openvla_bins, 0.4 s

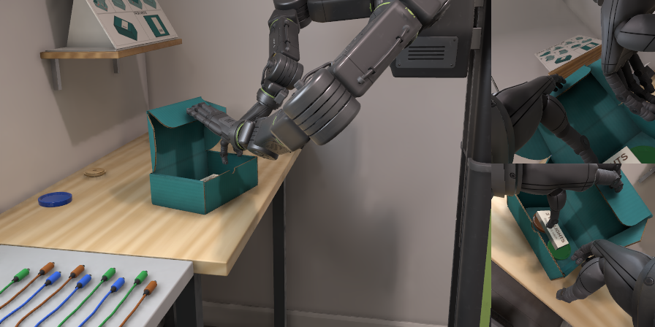R 20 -33 1384, 15 95 26, -98 10 19, 60, tips 12 3 104, 17 75 105, 4 75 105, -11 76 102, -23 78 91. L -87 -60 1331, -53 43 73, 48 86 -16, 81, tips 13 31 89, 17 -110 89, 3 -108 92, -11 -109 89, -26 -105 70. Base. Camera 1221, -3 -96 -28

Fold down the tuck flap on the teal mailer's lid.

128 128 128 128 128 128 198 128 128 128 128 128 128 128 128 128 128 128 128 128 128 128 135 109 118 128 128 128 255 128 128 128 128 128 128 128 126 128 129 126 126 128 128 128 128 128 128
